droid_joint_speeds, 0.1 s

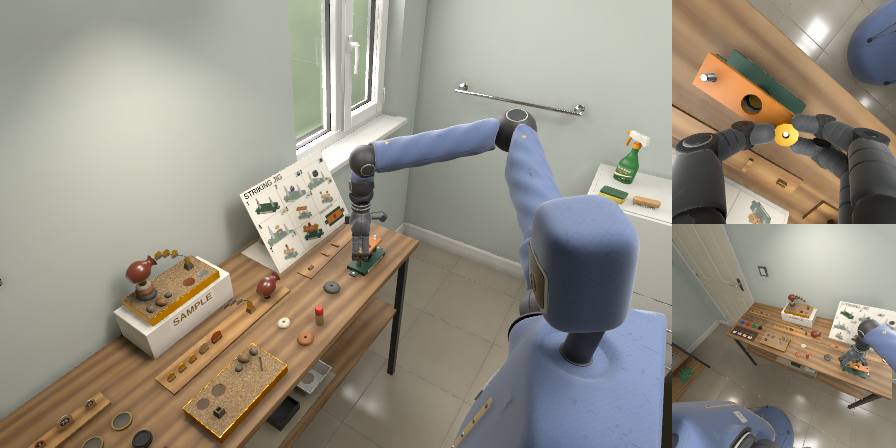R joints 126 60 -129 110 -78 14 12, 682 -473 74, -1 0 -100, -54 84 0, 17, tips 0 -21 158, 15 18 160, -15 19 160. Torso joints 565. Base. Camera 120 515 995, 45 -68 -58, -83 -55 0

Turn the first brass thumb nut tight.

[-0.10, 0.05, 0.17, 0.00, -0.10, -0.04, 1.71, 0.99, 0.000, 0.000, 0.000, 0.000, 0.000, 0.000, 0.000, 0.000, 0.000, -0.003, 0.000, 0.000, 0.00]
